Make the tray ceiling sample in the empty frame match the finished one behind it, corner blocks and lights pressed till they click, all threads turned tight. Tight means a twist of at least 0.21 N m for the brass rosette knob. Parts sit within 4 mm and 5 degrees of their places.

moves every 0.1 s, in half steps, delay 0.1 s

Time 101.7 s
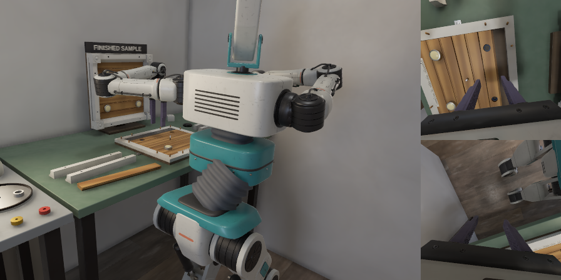C518 R553599575500600500408500462074e610524526 L442599610500600500422500562060e401545549

B522500500
B534500499
B545500499
B553500499
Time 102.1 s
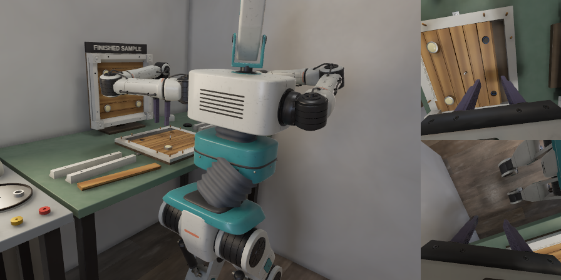C518 R560599583500600500408500462074e618524536 L449599619500600500422500562060e409545559

B559500499
B563500499
B564500499
B564500499
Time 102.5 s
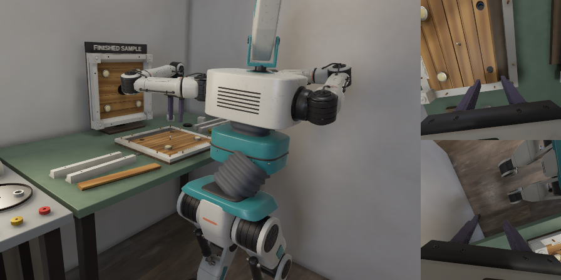C518 R577599604500600500407500462074e635524557 L466599640500600500422500563060e426545581

B561500499
B557500499
B550500499
B541500499
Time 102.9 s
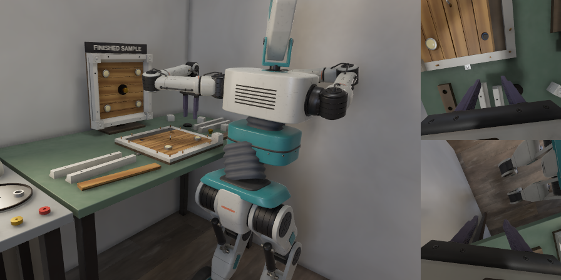C518 R595599627500600500407500463074e651524577 L484599663500600500422500563060e442545602

B531500499
B520500500
B509500500
hold
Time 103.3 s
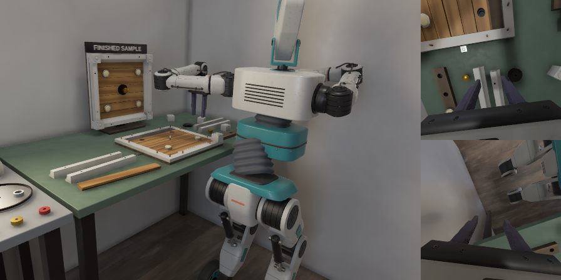C518 R601599634500600500407500463074e657524585 L490599671500600500422500563060e448545609

hold
hold
hold
L493492507500502500500
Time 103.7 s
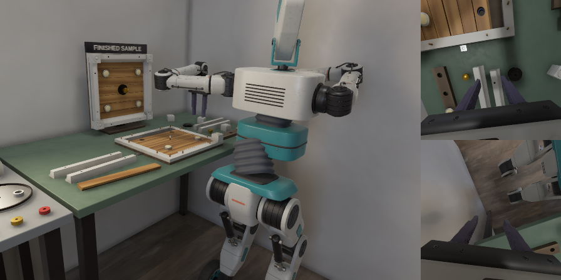C518 R601599634500600500407500463074e657524584 L490599670500600500422500563060e448545609

L484486516500506500500e499488506
Re500500500 L465486533500512500500e503478510
L448488551500520500500
L434492563500524500500
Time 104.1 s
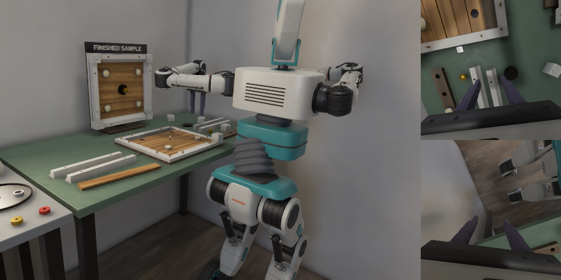C518 R601599634500600500407500463074e657524584 L484597676500600500427500568060e449542612

L427494570500526500500
L424498574502528502500
L424500576502528502500e515500547
L422502576502528502500e520506556
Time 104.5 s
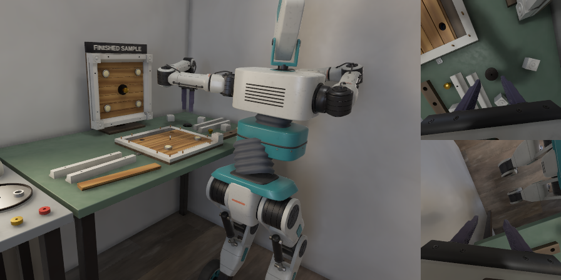C518 R601599634500600500407500463074e657524584 L469596691501600499442501582060e452541621

L422506576502528502500
L424512576502528502500
L427522570502526502500
L441536556504522503500
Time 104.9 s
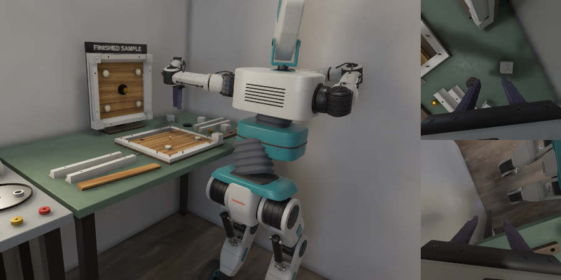C518 R601599634500600500407500463074e657524584 L452597707501600499461502592060e459541636

L458544540504516503500
L476536523
L490522511502502502500
L497510504
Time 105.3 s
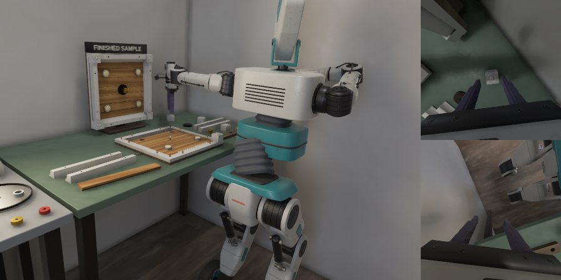C518 R601599634500600500407500463074e657524584 L445605715501600500469501595060e463542642

hold
hold
hold
hold
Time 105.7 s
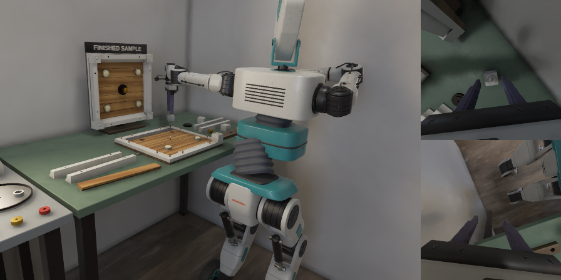C518 R601599634500600500407500463074e657524584 L445606715500600500470500595060e463542642

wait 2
L502508502500502502500
L502518502
L502530502
L500536502
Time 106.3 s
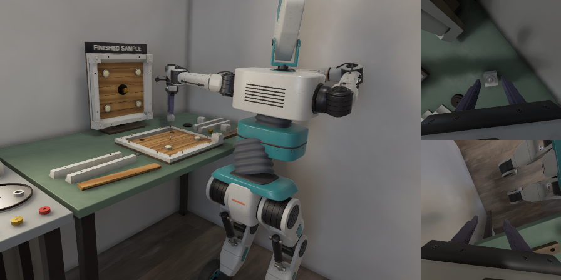C518 R601599634500600500407500463074e657524584 L445609715499600500470500596060e463543642

L500536500
L500534500
L500522500
L502512500
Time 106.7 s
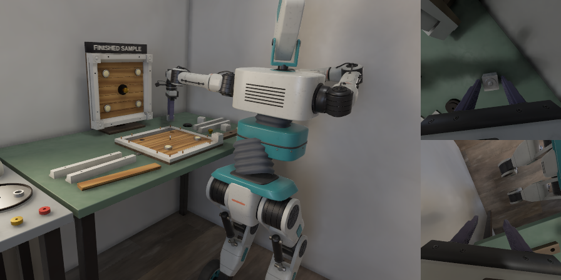C518 R601599634500600500407500463074e657524584 L445617715499600500470500595060e464543643

L500504500
hold
hold
L502500500500500500473
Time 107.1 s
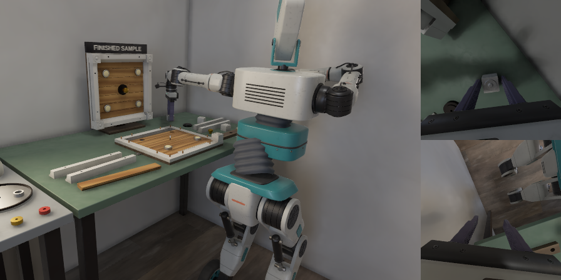C518 R601599634500600500407500463074e657524584 L445617715500600500470500595060e464543643

hold
hold
hold
hold
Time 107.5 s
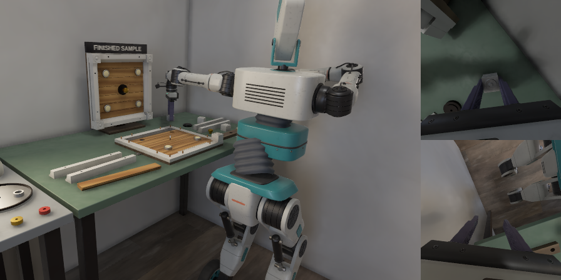C518 R601599634500600500407500463074e657524584 L445617715500600500470500595041e464543643

hold
R500498500 L500498500
R503488496500502500500 L498486500
R509474491500504500500 L500470500
R526466474500512500500 L502448498
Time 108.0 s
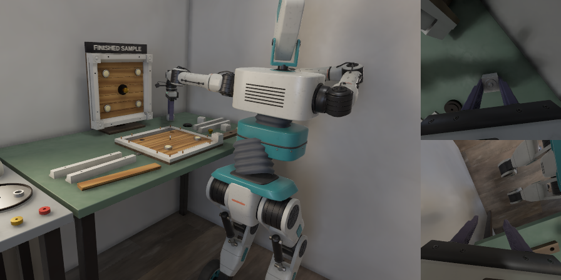C518 R602596633500600500407500464074e658523583 L445614716500600500470500595041e463543642

R545464454500522500500 L507428495500502500500
R563470441500532500500 L529422482500510500500
R571478432500536500500 L555428468500516500500
R574488426498538500500 L573446456500522500500e470498457
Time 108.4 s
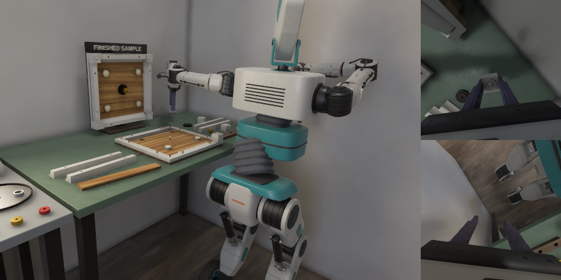C518 R614590621500600501401500485074e671518571 L451598712499600501477499597041e459541637

R576494426498538500500 L586466450498526498500e474504458
R575500428498536500500 L593482447496528497500e480502461
R575500428498536500500 L595492445496528497500e484500469
R576504426498538500500 L593498443498528498500e487504476
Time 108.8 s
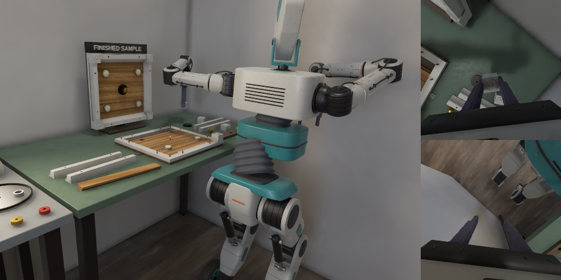C518 R631589605500600501401500513074e684517552 L470593701499600501497499600041e455541628

R576506426498538500500 L595500445498528498500
R575512428498538500500 L595502445498528498500
R573522430498536500500 L595504445498530498500
R561532440498530500500e518524416 L597506445498530498500
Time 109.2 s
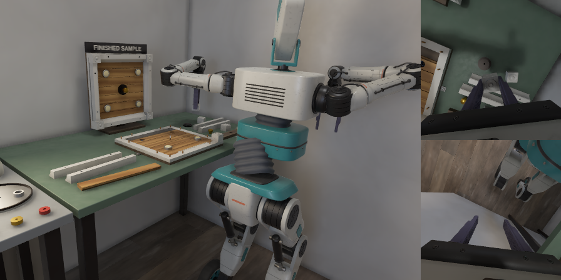C518 R647592590500600501409499541074e693521529 L490593689499600501518499598041e453541625

R545540454498522500500e511524437 L595508445496528497500
R524534475498512500500e504516470 L582512451496524497500
R509522491 L566514461498520500500
R502510500498502498500 L544514476498514498500
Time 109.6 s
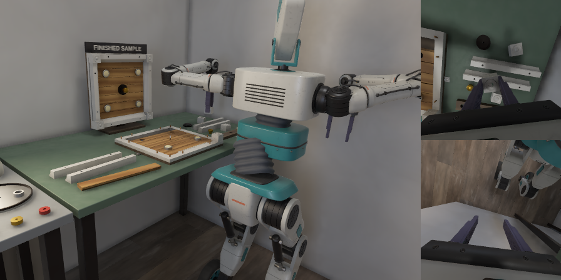C518 R653599583499600500414499550074e694525520 L508595679499600501536500593041e454541627

L522512487498506498500
L507508495
hold
hold
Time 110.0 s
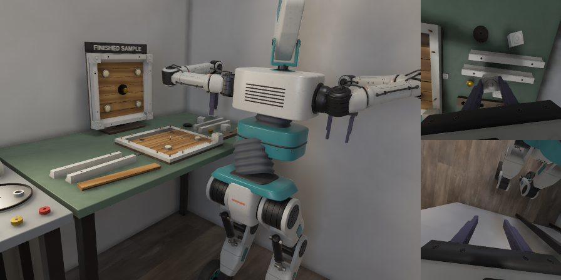C518 R653599583500600500414500551074e694525521 L510597677500600500538500592041e454541628

hold
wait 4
B495500500
B484500500
L498498498 B469500499
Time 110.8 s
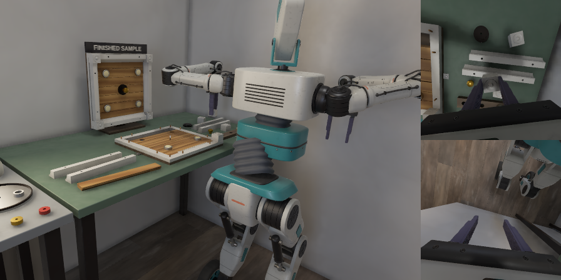C518 R652600582500600500414500551074e692525519 L509597675500600500538500592041e453541626

B456500499
B448500499
B447500499
B453500499
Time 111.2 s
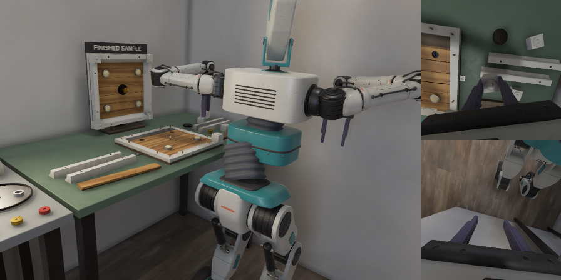C518 R638599564500600500414500551074e679525502 L496597658500600500538500592041e440541609

B465500499
B480500499
B494500501
B502500505
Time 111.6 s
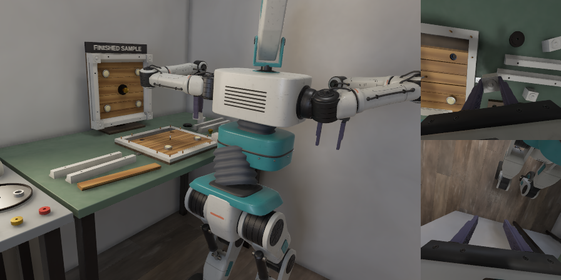C518 R632599556500600500414500551074e672525493 L489597650500600501539499592041e433541601

B503500511
B501500517
B499500523
L498500500 B499500529
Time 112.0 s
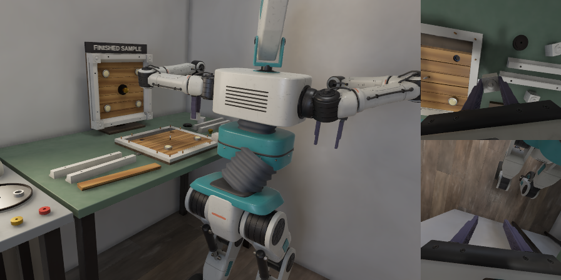C518 R631599561500600500412500547074e674525500 L484597648500600500534500594041e430541597

L498500500 B499500535
L498500500 B500500540
B500500545
B500500551
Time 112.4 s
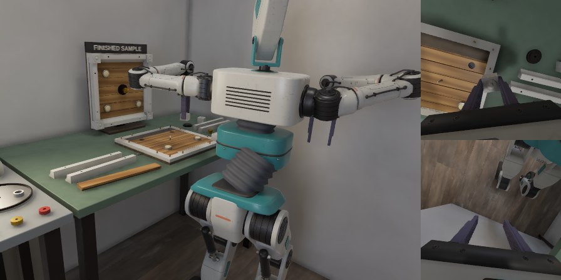C518 R625599571500600500407500536074e676525516 L468597640500600500523500597041e421541582

B500500556
B500500560
L498500500 B500500564
B500500567
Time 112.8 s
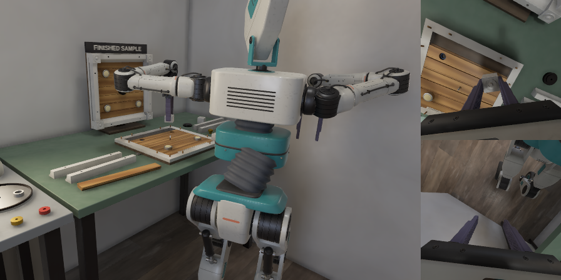C518 R615599585500600500402500519074e674525540 L448597624500600500504500600041e412541559

R498500502 B500500571
B500500574
L500500498 B500500577
B500500579
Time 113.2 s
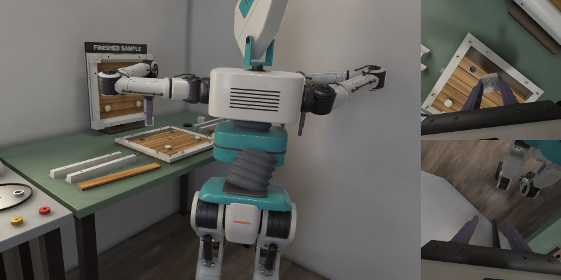C518 R598599600500600500400500496074e666525570 L427597600500600500482500598041e407541528

B500500581
R500500500500498500500 B500500583
B500500584
B500500584
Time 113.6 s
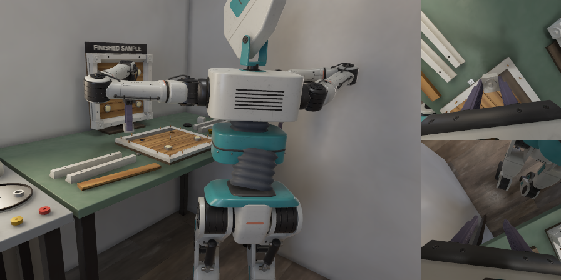C518 R576599611500600500404500470074e650525599 L411597569500600500458500591041e410541494

B500500584
B500500584
B500500584
B500500583
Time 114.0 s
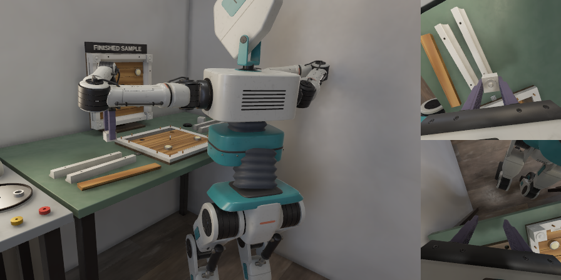C518 R552599617501600500415500447074e626525624 L403597533500600500436500577041e421541461

B500500580
B500500578
B500500576
B500500573
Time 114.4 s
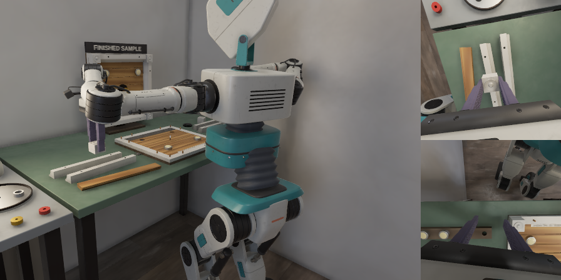C518 R529599616501600500430500428074e599525641 L404597499500600500419500559041e439541433

R502500500500500502500 B500500570
B500500566
B500500562
B500500558
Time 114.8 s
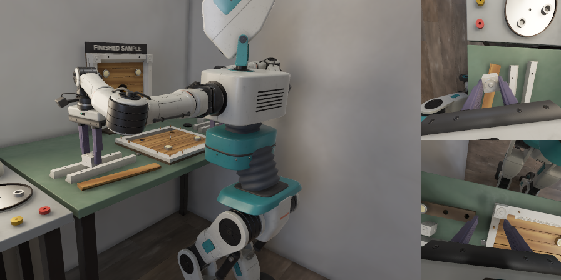C518 R510599612500600500447500416074e574525650 L412597471500600500409500542041e459541414

L500500502 B500500554
B500500548
B500500543
B500500538
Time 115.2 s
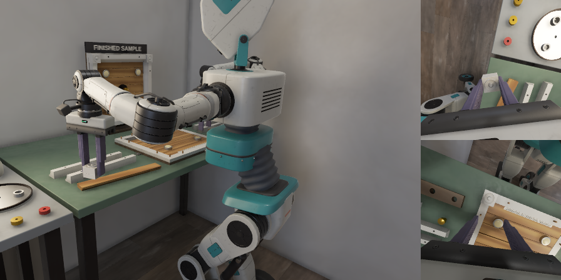C518 R497599606500600500460500408074e554525654 L421597453500600500404500527041e476541403

B500500532
B500500526
L498500502 B500500521
B500500515
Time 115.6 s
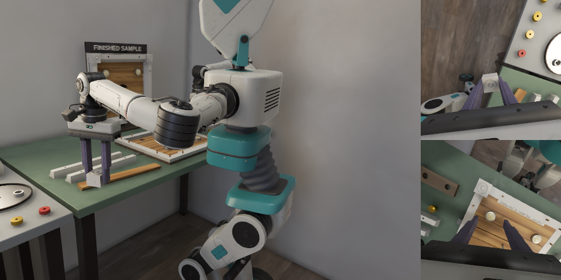C518 R490599601500600500468500405074e543525654 L427597442500600500402500519041e486541398

R502500500500502500500 B500500508
hold
hold
hold
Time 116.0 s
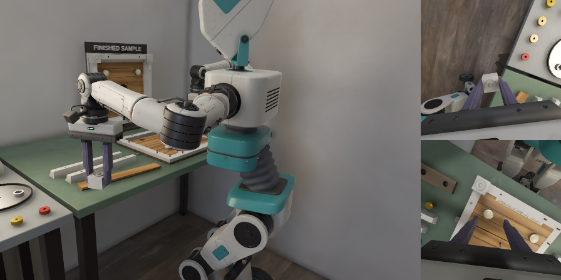C518 R489599601500600500468500405074e541525654 L428597441500600500402500518041e488541397

hold
R499494510500502500500 L503494508500502500500
R497488522500506500500 L509488522
R493486546500514500500 L518484545500506500500
R488488567500520500500 L524486568500510500500
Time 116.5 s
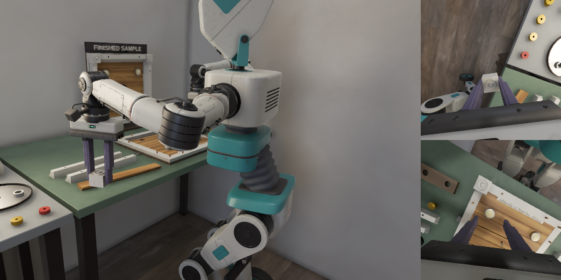C518 R488598604500600500465500406074e545525655 L429595444500600500402500519041e486541397

R486492585500524500500 L530492585500512500500
R484494595500526500500 L533494592500514498500
R484496597500528500500 L536496596502514498500
R484498597502528500500 L536498596502514498500
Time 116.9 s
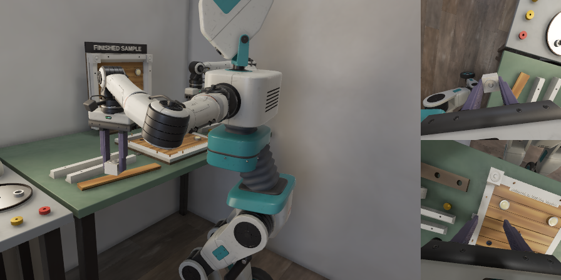C518 R485596623500600499448499414074e553529657 L436593463500600499404500528041e473542402

R484500599502528500500e514500500 L536500596502514498500
R484500599502528500500e508498499 L534500596502514498500
R482500598502528500500 L534498596502514500500e413502568
R484502599502528500500 L536498598502514500500e413496580
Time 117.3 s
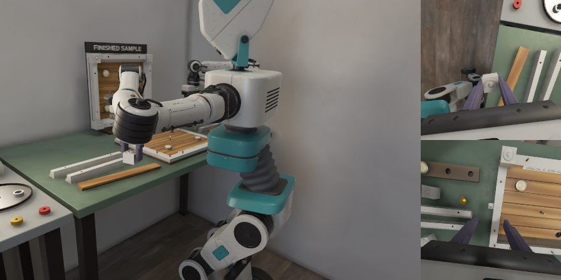C518 R481596647500600499429499430074e556529657 L445593487500600500408500540041e454543414

R484504597502528500500 L536500598500514498500e416494591
R484508597502528500500 L536502596500514498500
R482512596502526500500 L534502596502514500500
R482518594502526500500 L536502596502514500500
